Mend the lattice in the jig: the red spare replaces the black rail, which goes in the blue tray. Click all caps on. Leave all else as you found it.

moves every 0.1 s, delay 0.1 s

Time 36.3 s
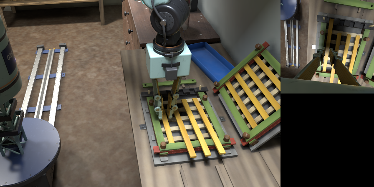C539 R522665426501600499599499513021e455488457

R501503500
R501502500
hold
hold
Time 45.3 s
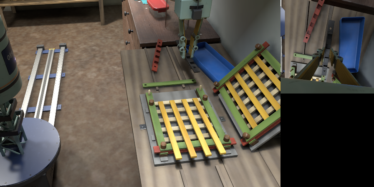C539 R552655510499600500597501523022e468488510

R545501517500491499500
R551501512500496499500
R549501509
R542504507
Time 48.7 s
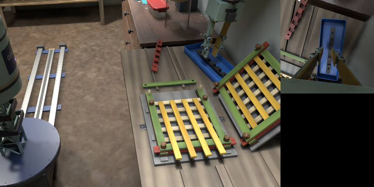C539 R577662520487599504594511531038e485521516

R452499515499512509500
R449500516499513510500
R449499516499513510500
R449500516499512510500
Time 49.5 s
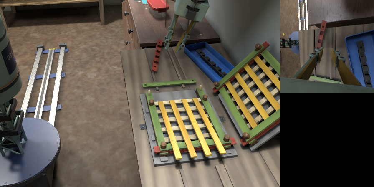C539 R537662533470595509595531496038e476501521

R477508507499505506500
R488512504
R495512502500501503500
R499508501
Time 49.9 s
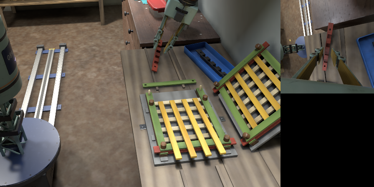C539 R526665536465593510592537487038e475500523

hold
hold
hold
R497506500501500499500
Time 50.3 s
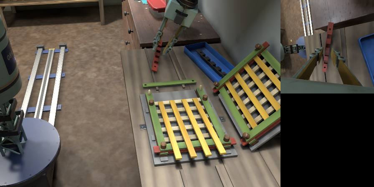C539 R526667537463592510591538487038e476503523

R494510501
R494513501
R495512502
R497508501
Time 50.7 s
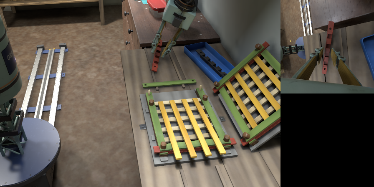C539 R524670537464593511592538487038e477504523

hold
hold
R500499500500500499462
hold
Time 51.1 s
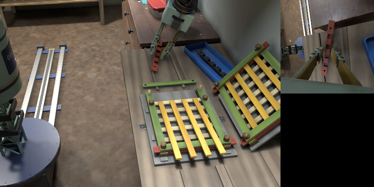C539 R523672537464593511592538487038e477504523

hold
hold
hold
hold
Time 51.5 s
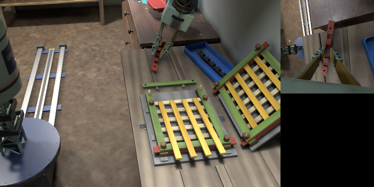C539 R523672537464593511592537487023e477504523

hold
hold
R500497500499500498500
R499493500498500496500
R498486501497500492500
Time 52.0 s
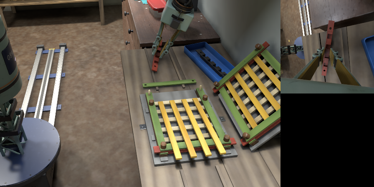C539 R523671537466593510593535487022e476503523

R498482501497500488500
R497477501496500486500
R498477499495501485500
R498478497495502486500
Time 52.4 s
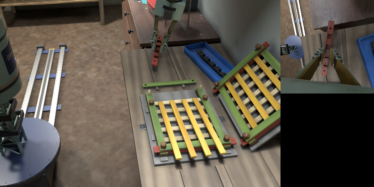C539 R522664537483598506597518485022e468489525

R499479492495504488500
R501484484496508491500
R504491474497513495500
R507497462499519499500
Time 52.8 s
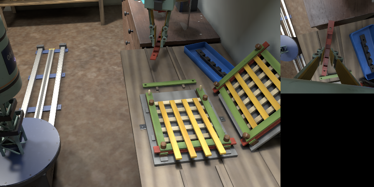C539 R522656533500600501597500476022e457474526

R508499453500523500500
R509500447500525500500
R509500446499525500500
R510500446498526500500
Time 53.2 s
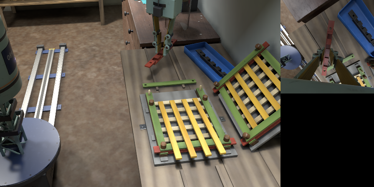C539 R526656512500600502583501445022e458474514

R510500446498526500500
R509500446498526500500
R509500446499526500500
R509500446499525500500
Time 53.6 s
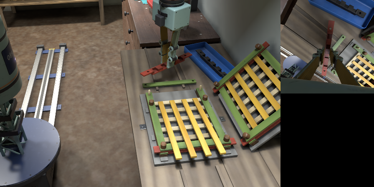C539 R530656490500600501556501417022e459477499

R510501447498524499500
R509500453498522499500
R507500461498519499500
R505504472498514499500
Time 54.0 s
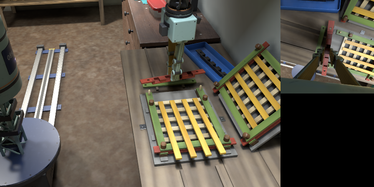C539 R533656468500600501524501403022e460480486

R503509482498509500500
R502512492
R501512498
R500508500
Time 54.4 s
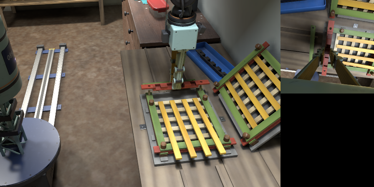C539 R535660462500600500513500401022e461484480

R500503500500500499500
hold
hold
R500503501
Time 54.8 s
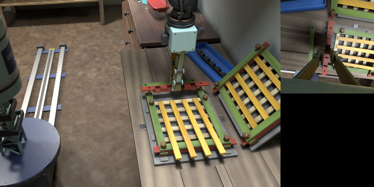C539 R535661462501600500513500401022e462485480

R499506501
R500510500500500499500
R500512500
R500513500
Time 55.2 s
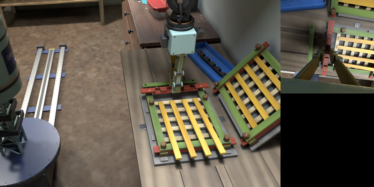C539 R535664462501600500513500401022e463486480

R500511500
R500506500
hold
hold
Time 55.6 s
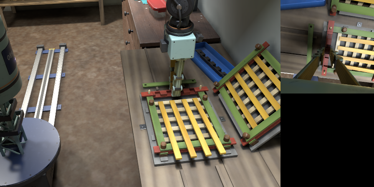C539 R535668462501600500513500401022e464489479

R500501500500500500511
hold
hold
hold
R500496500
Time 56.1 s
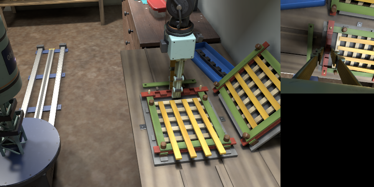C539 R535668462501600500513500401034e464489479

R500491500499500500500
R500484499499499500494
R500480498498498500500
R498482492498494500500
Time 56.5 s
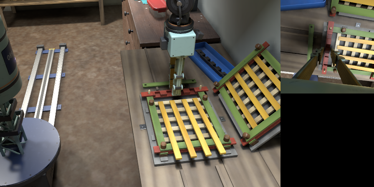C539 R535664462501600499514499401034e463487480

R496490486498487501500
R495497478499479501500
R494499471499473501500
R493499466498469501500
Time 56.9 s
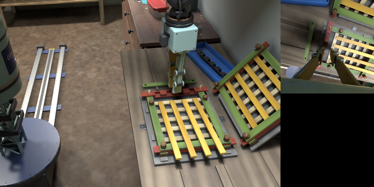C539 R533659456501600497532497405028e460483478

R493500465498468502500
R492501465498468502500
R493500465497468502500
R493500465497467501500
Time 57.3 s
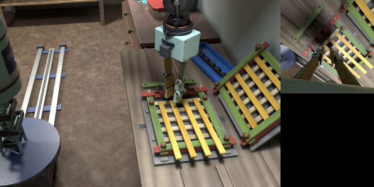C539 R530659442501600496571496430028e458484470

R493500465497467502500
R492500464497468502500
R493500466498468502500
R493500468498470502500
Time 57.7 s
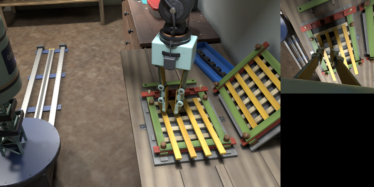C539 R527659427501600494596497472028e455485462

R494500473498475502500
R496502481498482501500
R498502489498490501500
R499503495498496501500
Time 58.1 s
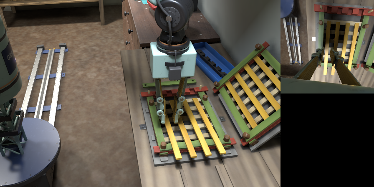C539 R525659415501600493600499509028e453486455

hold
R499500499499500500500
R500500500
hold
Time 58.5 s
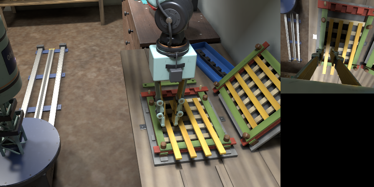C539 R524660414501600492599500513028e454487455

R501502500
R500506499
R500510499
R500511499
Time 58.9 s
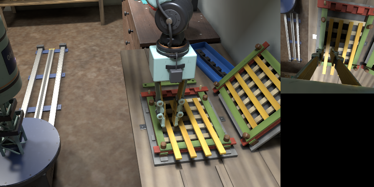C539 R524661414501600491599500513028e454488455

R501508500
R500504500
hold
R499500500500500500472
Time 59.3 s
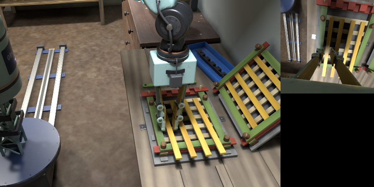C539 R525665414501600491599500513028e455490454

hold
hold
hold
hold
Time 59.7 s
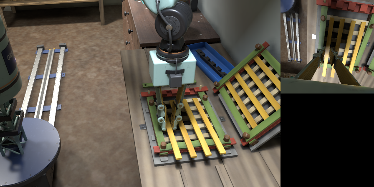C539 R524665414501600491599500513017e455490454

hold
hold
hold
R499496504501499500500
R498491509503499500500
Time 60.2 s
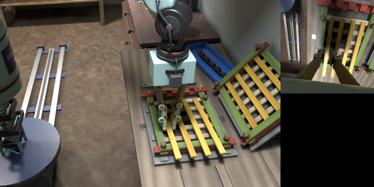C539 R524665414501600491599500513016e455490454

R497490520503500500500
R496494529503500500500
R496497536503500501500
R495498537504500501500
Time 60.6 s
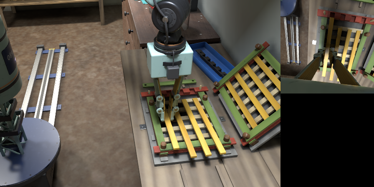C539 R523662423501600495599499514016e454486457

R496503527505500501500
R498508514507500501500
R500510502508500501500
R502509495507500501500
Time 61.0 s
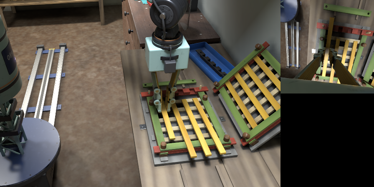C539 R521663433500600501599500514016e455485461

R502505491
R501502491
R500500494
hold
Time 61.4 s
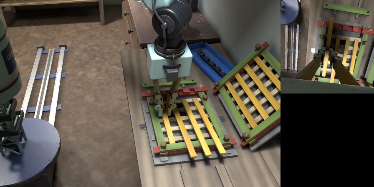C539 R522665430499600506599500514016e456489456

hold
hold
R501500496
R501500491
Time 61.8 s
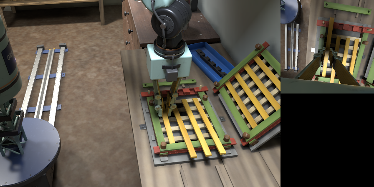C539 R522665430499600505599500514016e455489456

R501501489
R501502491499500500500
R501504495497500499500
R501505499496500499500
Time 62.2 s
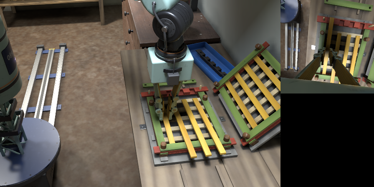C539 R523666425499600505599500514016e455490454

hold
R500501501
hold
hold
R500500500500500500510
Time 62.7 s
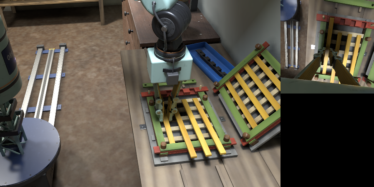C539 R523667426500600502599500513016e456490455

R500500500500500500505
hold
hold
R500499500
R500496500499500500500
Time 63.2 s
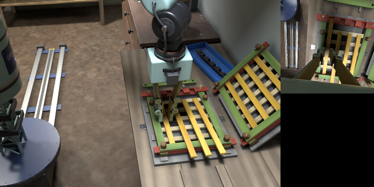C539 R523667426500600502599500513022e456490455

R500491500499500500506
R502486498498500500500
R505484495497500500500
R511488491496500500500
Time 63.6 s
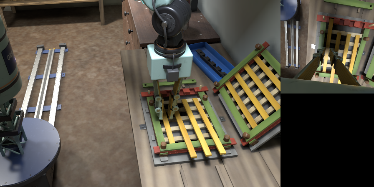C539 R523663425500600500599500513024e455487457

R517494486496500500500
R522500482496500500500
R523501481496500499500
R518500485496500499500
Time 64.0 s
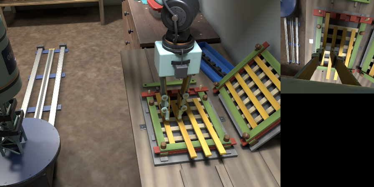C539 R530660420500600495599500513028e456489457

R512500490
R506500495
hold
hold
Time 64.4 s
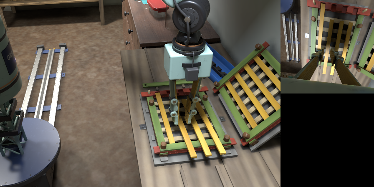C539 R535660415501600492599501513028e458493456

hold
R500504500
R501508500
R501511500
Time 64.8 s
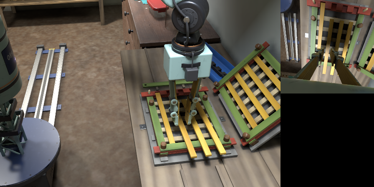C539 R535661415501600492599500513028e458493456

R501510500
R500507500
hold
hold
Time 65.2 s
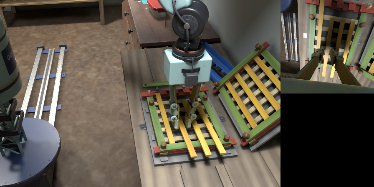C539 R535665415501600492599500513028e460495456

R500499500500500500472
hold
hold
hold
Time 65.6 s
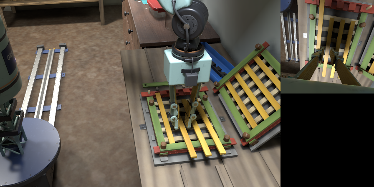C539 R535665415501600492599500513028e460495456

hold
hold
hold
hold
R500496504501500500500
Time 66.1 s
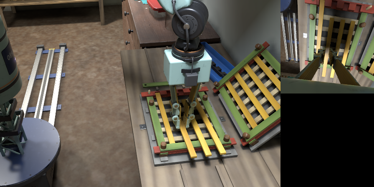C539 R535665415501600492599500513016e460495456

R499491509502500500500
R497490520503500500500
R496494529504500501500
R495497536503500501500
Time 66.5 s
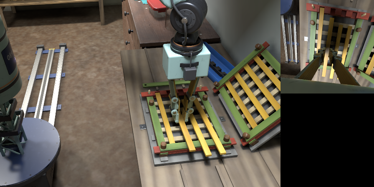C539 R535662421502600494599499513016e459492458

R495498536503500501500
R496503526505500501500
R498509513507500502500
R501511502508500501500
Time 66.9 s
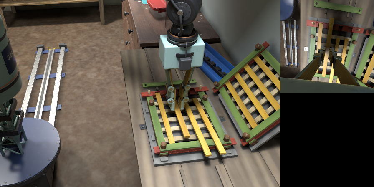C539 R533662434500600498599500514016e459489464

R501509495507500500500
R501505491504500500500
R501502491
R501501495
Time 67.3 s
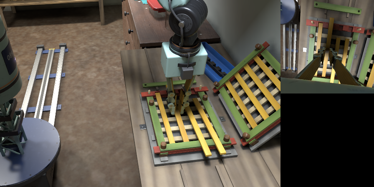C539 R533665432499600506599500513016e460494459

R500500498
hold
hold
R501500496
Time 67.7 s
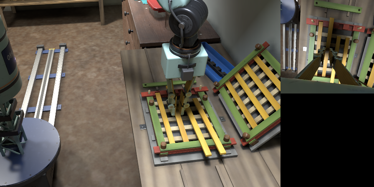C539 R533665431499600506599500513016e460494458

R501501492
R501501490
R501502491499500499500
R501504495496500499500
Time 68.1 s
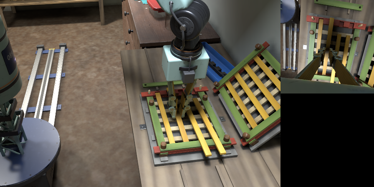C539 R534665428499600506599500513016e460495456

R500507499494500499500
hold
hold
hold
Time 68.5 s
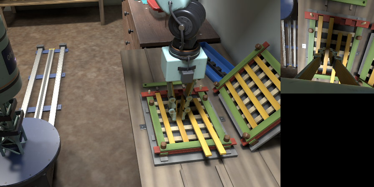C539 R534667427500600500599500513016e461495458

hold
R501500500500500500511
hold
hold
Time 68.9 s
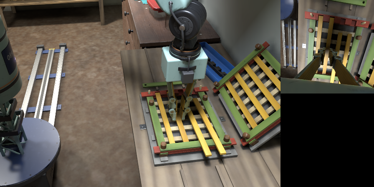C539 R534667427500600500599500513017e461495458

hold
hold
R500496500
R500490500499500500500
R501484499498500500500
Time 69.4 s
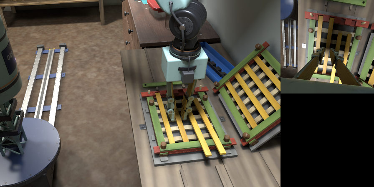C539 R534667427500600500599500513028e461495458

R504483497497500500500
R511488491497500500500
R517494485497500500500
R522499481497500500500
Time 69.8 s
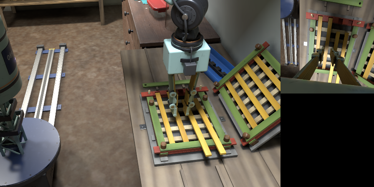C539 R536660426501600497599500513028e459492460

R524500480496500499500
R519501485
R512501490497500499500
R505500495
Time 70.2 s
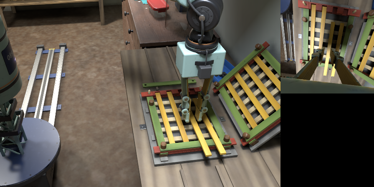C539 R545660418500600493599500513028e463498458

R502500499
hold
hold
R500505499
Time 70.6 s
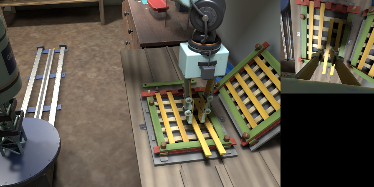C539 R546660417501600492599500513028e463499458

R501509499
R501512499
R500509500
R500505500
